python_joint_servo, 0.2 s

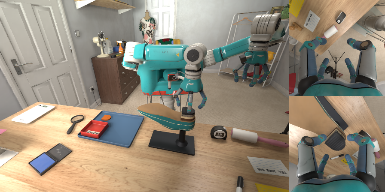R joints 116 19 -86 55 114 -92 -15, 520 16 232, 0 -1 -100, 28 96 -1, 70, tips 0 -42 123, 41 0 123, 0 42 123, -42 0 123. L joints 114 70 -82 94 -64 100 -57, 463 275 311, 0 1 -100, -28 -96 -1, 70, tips 0 41 123, 42 0 123, 0 -42 123, -42 0 123. Torso joints 330. Base. Camera 1024 -154 543, -89 -3 -46, -1 100 -5
right.servo_j([2.022, 0.330, -1.501, 0.952, 1.997, -1.600, -0.266])
right.gripper.move(0.070)
right.move_thumb(0.000, -0.042, 0.123)
right.move_index(0.041, 0.000, 0.123)
right.move_middle(0.000, 0.042, 0.123)
right.move_ring(-0.042, 0.000, 0.123)
left.servo_j([1.995, 1.227, -1.432, 1.636, -1.110, 1.753, -0.993])
left.gripper.move(0.070)
left.move_thumb(0.000, 0.041, 0.123)
left.move_index(0.042, 0.000, 0.123)
left.move_middle(0.000, -0.042, 0.123)
left.move_ring(-0.042, 0.000, 0.123)
torso.move(0.330)
base.move(0.000, 0.000, 0.000)

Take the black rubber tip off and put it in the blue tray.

right.servo_j([1.993, 0.334, -1.505, 0.987, 1.976, -1.570, -0.249])
right.gripper.move(0.066)
right.move_thumb(0.000, -0.038, 0.123)
right.move_index(0.037, 0.000, 0.123)
right.move_middle(0.000, 0.038, 0.123)
right.move_ring(-0.038, 0.000, 0.123)
left.move_thumb(0.000, 0.042, 0.123)
